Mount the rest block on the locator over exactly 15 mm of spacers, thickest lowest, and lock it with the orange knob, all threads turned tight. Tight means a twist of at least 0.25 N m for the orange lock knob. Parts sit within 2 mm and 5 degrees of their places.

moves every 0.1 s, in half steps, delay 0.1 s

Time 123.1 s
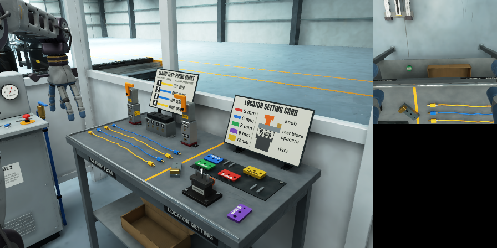C520 R399569475500600500430500571126t518426647i518574647m482574647r482426647e404500381

hold
B505500500
B518500500
B535500500
B547500500
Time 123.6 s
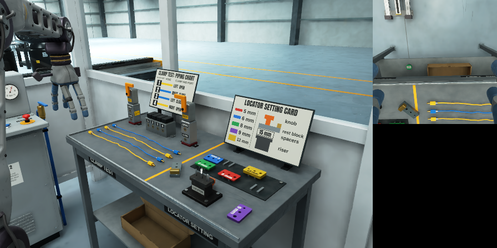C520 R402569478500600500430500571126t518426647i518574647m482574647r482426647e406500382

B550500499
B543500499
B528500500
hold
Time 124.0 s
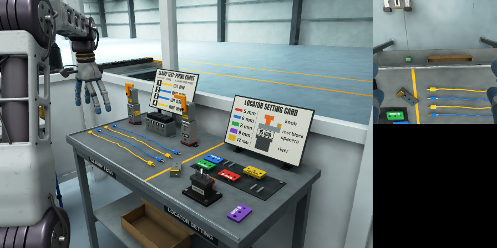C520 R417570492500600500430500571126t518426647i518574647m482574647r482426647e419500396

hold
hold
hold
hold
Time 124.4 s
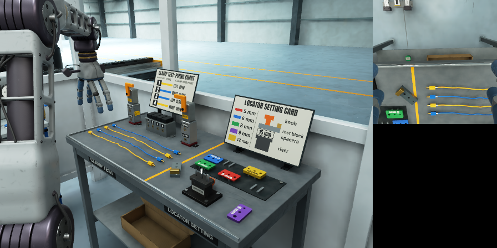C520 R417569492500600500430500571126t518426647i518574647m482574647r482426647e421500398

hold
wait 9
R507500497500504500500t500502500i500498500m500498500r500502500
R513500495500510500500t500506500i500494500m500494500r500506500
R525500488500518500500t500509500i500491500m500491500r500509500
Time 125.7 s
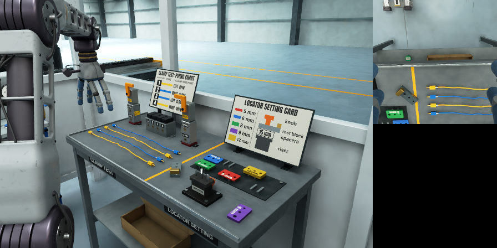C520 R417569492500600500430500572126t518427647i518573647m482573647r482427647e421500398

R536500484500528500500t500510500i500490500m500490500r500510500
R552498478500538500500t500509500i500490500m500490500r500510500
R566500473500548500500t500507500i500490500m500490500r500510500
R580500466500558500500t500505500i500490500m500490500r500510500
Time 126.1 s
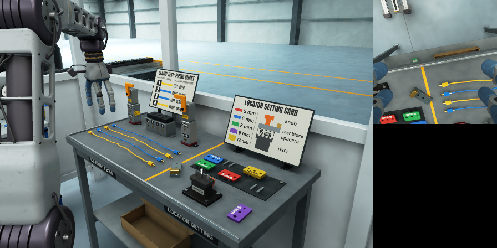C520 R425569489499600500446500584106t518439647i518561647m482561647r482439647e423499394

R589500460500566500500t500505500i500489500m500489500r500511500
R596500457498572499500t500506499i500489499m500489499r500511499
R599500457498574499500t500508500i500489495m500489495r500511495
R602504457498574499500t500508500i500489491m500489491r500511491
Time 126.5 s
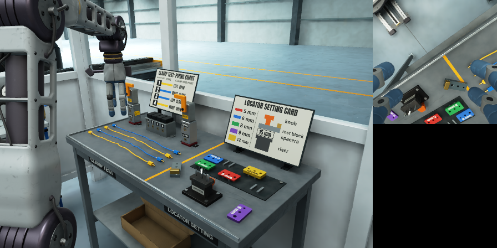C520 R443569481499600500489500599085t518447647i518548647m482548647r482452647e427497388

R602506457500574497500t500508498i500495493m500495493r500505493
R600520458500574497500t500508494i500496493m500496493r500504493
R599534457500574500500t500509491i500497495m500497495r500503495
R600554455500574500500t500505494
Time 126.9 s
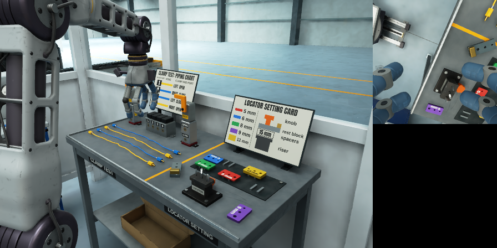C520 R464571471500600500543500591063t518458644i518537638m482537638r482463638e431496384

R600568455500574497500t500504494i500499498m500499498r500501498
R600582458500574497500t500503497i500500499m500500499r500500499
R600590458498574499500t500503501i500494498m500494498r500506498
R602596457498574499500t500499501i500501500m500501500r500499500
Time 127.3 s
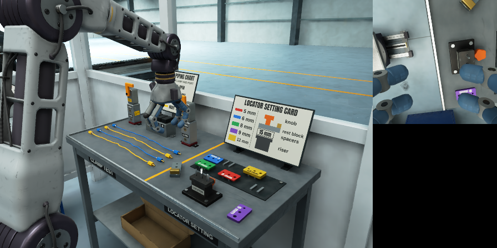C520 R485585462499600500583500555053t518465636i518534634m482534634r482466634e437497385

R600598455500574497500t500500499i500499500m500499500r500501500
R599598457501574498500t500500497i500503501m500503501r500497501
R599598457501572498500
R598598459500572497500
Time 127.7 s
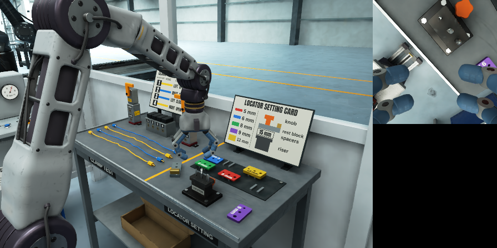C520 R506605453499600500600501504051t518466635i518533634m482533634r482467634e450501390

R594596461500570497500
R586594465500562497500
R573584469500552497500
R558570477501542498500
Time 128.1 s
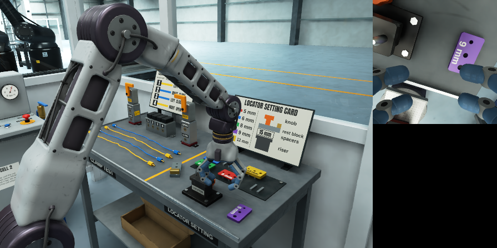C520 R526626444499600500589501455053t518466634i518534634m482534634r482466634e466509396

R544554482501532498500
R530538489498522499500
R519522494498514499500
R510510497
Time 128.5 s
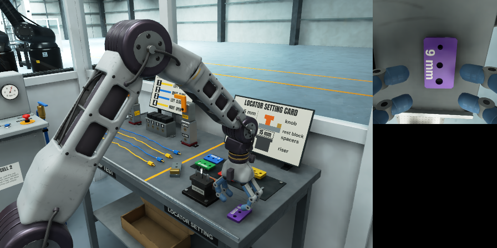C520 R536638440500600500575500434053t518466634i518534634m482534634r482466634e476515398

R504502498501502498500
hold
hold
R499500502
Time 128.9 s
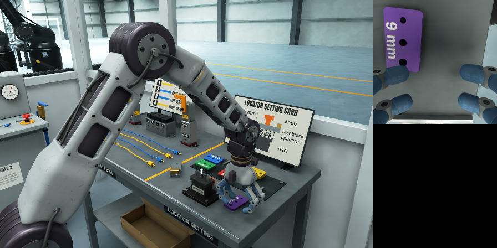C520 R537639439500600500573500432053t518466634i518534634m482534634r482466634e477516398

R500500510500502500500
R501500523500504500500
R502498538500508500500
R503498548500510500500
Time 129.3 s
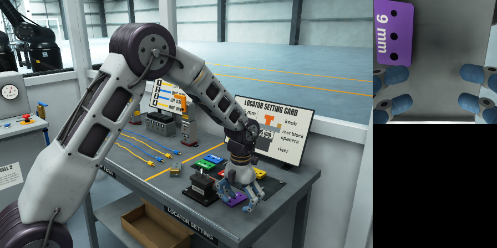C520 R537639441500600500572500431053t518466634i518534634m482534634r482466634e477517399

R502498543500508500500
R503498531500506500500
R501500516
hold
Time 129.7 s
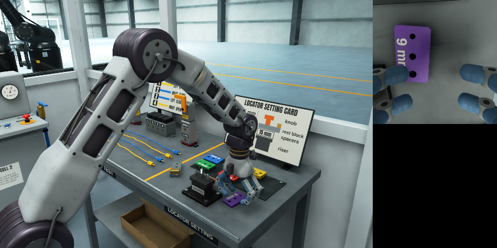C520 R538638450500600500568500427053t518466634i518534634m482534634r482466634e478519404

R500500500
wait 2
R501500508500502500500
R503500520500506500500
R507500535500510500500
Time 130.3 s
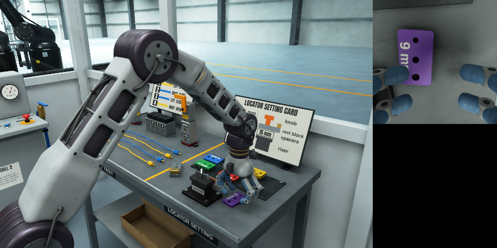C520 R538639451500600500567500426053t518466634i518534634m482534634r482466634e478520404

R508500545500512500500
R506500541500510500500
R505500528500506500500
R504500512
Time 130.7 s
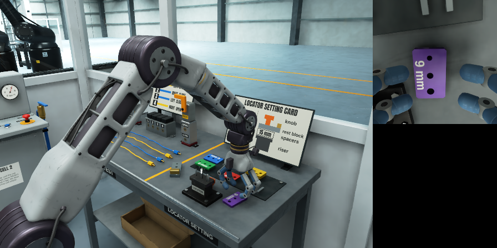C520 R539639459500600500562500421053t518466634i518534634m482534634r482466634e479523409

hold
hold
hold
R498506499
R498516499
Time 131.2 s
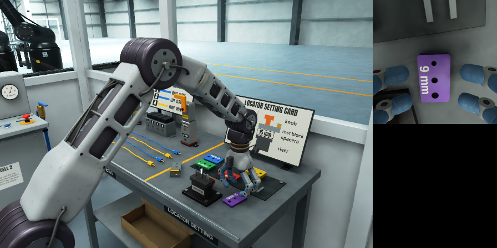C520 R540639461500600500561500421053t518466634i518534634m482534634r482466634e480524410

R498524499
R500530500
R500530500
R500530500
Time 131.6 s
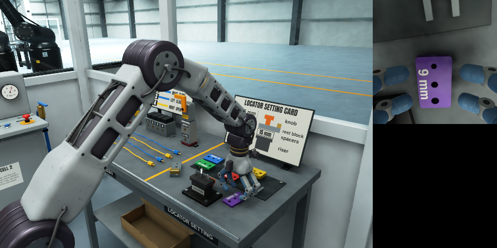C520 R539643461500600500561500421053t518466634i518534634m482534634r482466634e481526411

R500520500
R500514500
hold
hold
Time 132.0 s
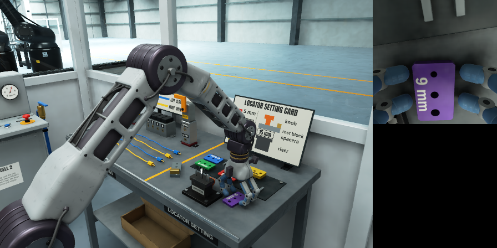C520 R540648461500600500561500421053t518466634i518534634m482534634r482466634e482528412

hold
Rt500504496i500497496m500497496r500503496
Rt500508496i500493496m500493496r500507496
Rt500510497i500491497m500491497r500509497
Rt500508500
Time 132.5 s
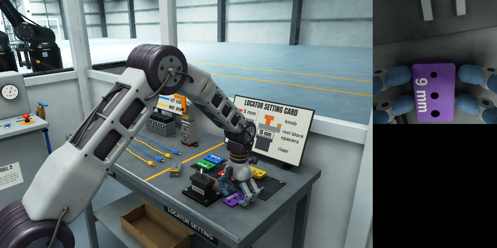C520 R539648460500600500561500421045t518470631i518531631m482531631r482469631e482528412

Rt500493502i500500501m500495500r500505500
Rt500509498i500494498m500494498r500505498
Rt500510497
Ri500494497m500494497r500506497
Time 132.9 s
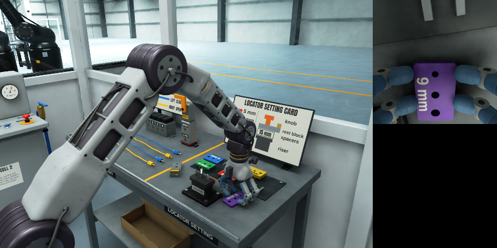C520 R539648460500600500561500421040t518472632i518528631m482527631r482473631e482528412

R500504500i500491497m500492497r500506498
Rt500510496i500490496m500490496r500507497
R500504500500500500500i500489496m500489496r500508497
Rt500511496i500488496
R500500500i500487495m500487495r500509497
R500492500t500512495i500486494r500510496
R500476500500498500500i500485494m500486494r500511496
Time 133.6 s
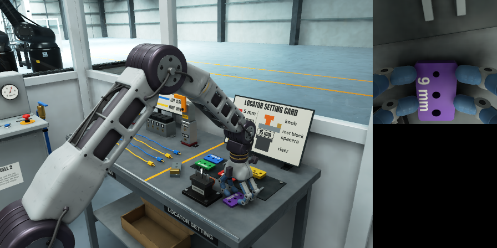C520 R539647461500600500561500421039t518474632i518529631m482528631r482474630e482528412

R497458500500496500500t500513494m500485493r500512495
R489438505500484500500t500514494i500483493m500484493r500513495
R475422507500464500500
R460412511500440500500t500515493i500482492m500482492r500514494
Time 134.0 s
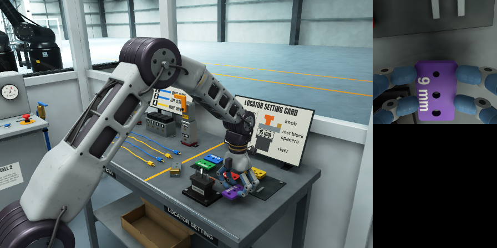C520 R538638461500600500567500426039t519474632i518529631m482528631r482474631e479524410

R446416514499418502500i500481492m500481492r500515493
R438428515499406502500
R432442516500400500500
R432460516500400500500
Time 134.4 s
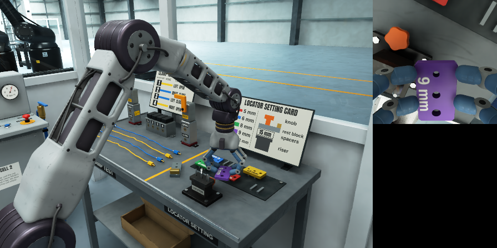C520 R526621464500600500597500477039t519474632i518529631m482528631r482474631e468515406

R431478518499400502500
R437492517499402502500
R442498516499410502500
R453504511499428502500
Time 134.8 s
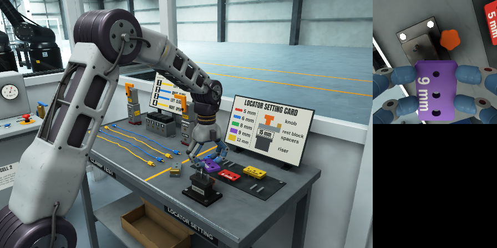C520 R512617468501600500588500547039t519474632i518529631m482528631r482474631e459510404

R467510509499452502500
R482510505500474500500
R493506503502490501500
hold
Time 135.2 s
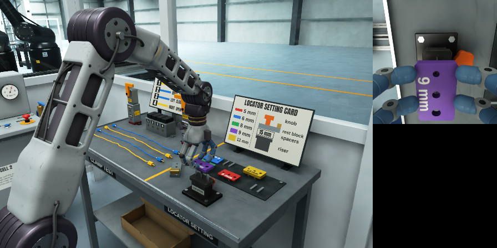C520 R506619469500600500569500572039t519474632i518529631m482528631r482474631e456509405

hold
hold
R502502501
R503506502500502500500
R502512501
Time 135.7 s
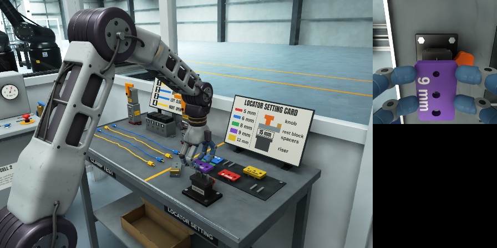C520 R506619470500600500570500572039t519474632i518529631m482528631r482474631e456509405

R500518500
R500522500
R499526502
R500526500
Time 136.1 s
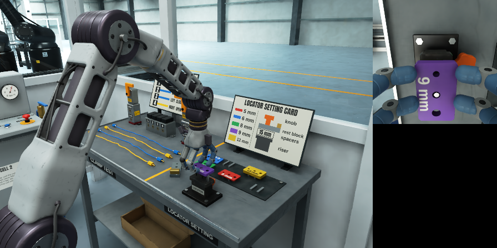C520 R507623470500600500570500571039t519474632i518529631m482528631r482474631e458510406

R500526500
R499524502
R499522502
R499516502t500516492i500480491m500481491
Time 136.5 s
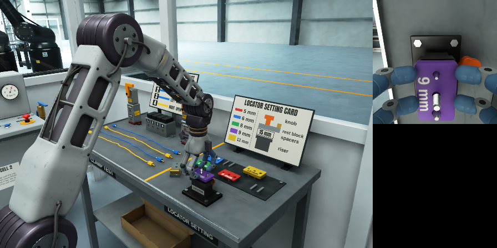C520 R507628470500600500570500571039t519474632i518529631m482528631r482474630e459512408

R499510502
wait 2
Rt500512494i500485494m500485494r500512495
Rt500504499i500494499m500495499r500504499
Rt500499500i500501500m500501500r500499500
hold
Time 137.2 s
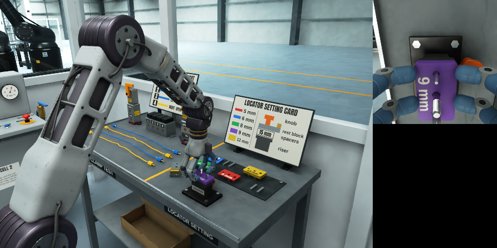C520 R507630470500600500570500571039t519474632i518529631m482528631r482474631e460512409

Rt500498500
Ri500502500m500502500r500498500
Rt500497500i500504501m500504500r500496500
Rt500494502i500506505m500506504r500493503
Ri500504504m500504503
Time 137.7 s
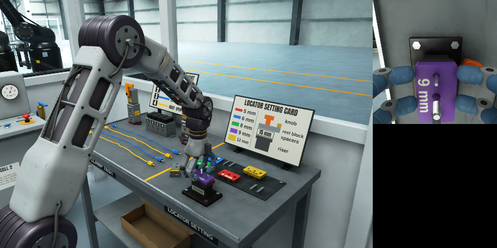C520 R507630470500600500570500571044t519472632i518531631m482531631r482472631e460512409

Ri500501501
Rt500498500
R500490500t500499500
R500478503
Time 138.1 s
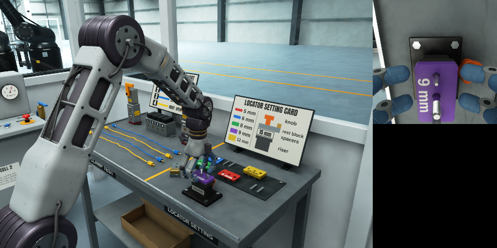C520 R507630470500600500570500571052t519467634i518535634m482535634r482466633e460512409

R502456514
R505442531
R509438553500502500500
R513448575
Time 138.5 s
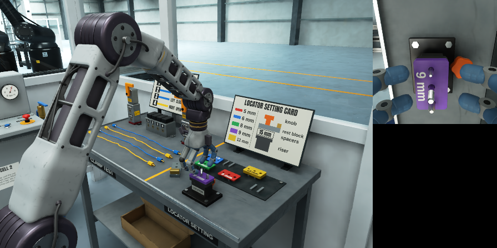C520 R507622473500600500570500571053t519466634i518534634m482535634r482466634e458511408

R516478599
R520510614
R520548621500502500500
R519570616
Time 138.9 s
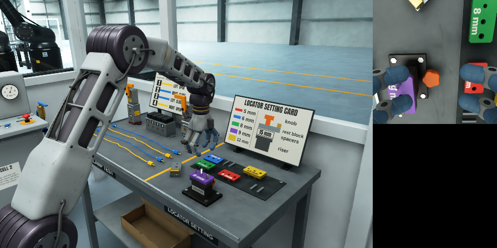C520 R511617492500600500571500571053t519466634i518534634m482535634r482466634e462520419

R516580599
R514572578
R509554553
R504536532501502498500
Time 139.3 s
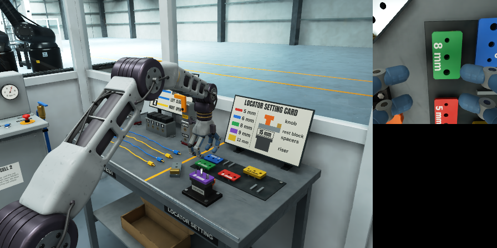C520 R514631513499600499571501570053t519466634i518534634m482535634r482466634e468540436

R502514514
hold
hold
hold
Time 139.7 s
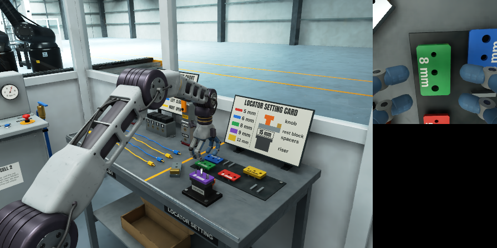C520 R515635517500600500572500569053t519466634i518534634m482535634r482466634e469545440

R500508500
R500516500
R500526500500498500500
R500528500
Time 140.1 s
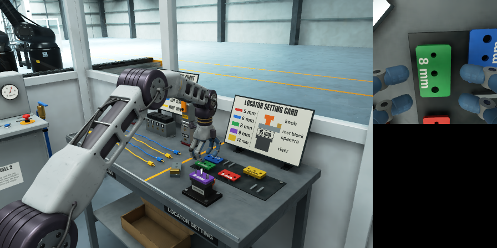C520 R515637517500600500572500569053t519466634i518534634m482535634r482466634e469545440

R500530500
R500528500
R500522500
R500514500
